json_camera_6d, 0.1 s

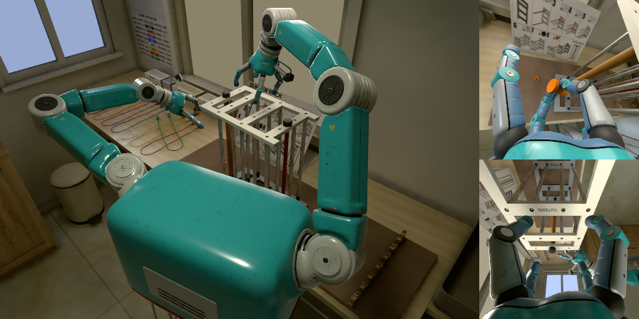R 48 -215 1001, -23 57 78, -97 -18 -16, 100, tips 0 -57 123, 57 0 123, 0 57 123, -56 0 123. L -158 -180 1248, 73 23 65, 63 -61 -49, 9, tips 0 9 123, 76 0 122, 0 -13 123, -84 0 118. Base. Camera 946, -3 -80 -61
{"right": {"position": [0.048, -0.215, 1.001], "rotation": [-0.049, 0.799, -0.599, -0.971, -0.177, -0.157], "gripper": 0.100, "thumb": [0.000, -0.057, 0.123], "index": [0.057, 0.000, 0.123], "middle": [0.000, 0.057, 0.123], "ring": [-0.056, 0.000, 0.123]}, "left": {"position": [-0.158, -0.180, 1.248], "rotation": [-0.283, -0.762, 0.583, 0.627, -0.606, -0.488], "gripper": 0.009, "thumb": [0.000, 0.009, 0.123], "index": [0.076, 0.000, 0.122], "middle": [0.000, -0.013, 0.123], "ring": [-0.084, 0.000, 0.118]}, "base": [0.000, 0.000, 0.000]}

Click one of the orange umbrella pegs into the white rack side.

{"right": {"position": [0.048, -0.215, 1.001], "rotation": [-0.049, 0.799, -0.599, -0.971, -0.178, -0.157], "gripper": 0.100, "thumb": [0.000, -0.057, 0.123], "index": [0.057, 0.000, 0.123], "middle": [0.000, 0.056, 0.123], "ring": [-0.057, 0.000, 0.123]}, "left": {"position": [-0.153, -0.200, 1.209], "rotation": [-0.049, -0.929, 0.367, 0.570, -0.328, -0.754], "gripper": 0.000, "thumb": [0.000, 0.000, 0.118], "index": [0.076, 0.000, 0.122], "middle": [0.000, 0.001, 0.116], "ring": [-0.084, 0.000, 0.118]}, "base": [0.000, 0.000, 0.000]}
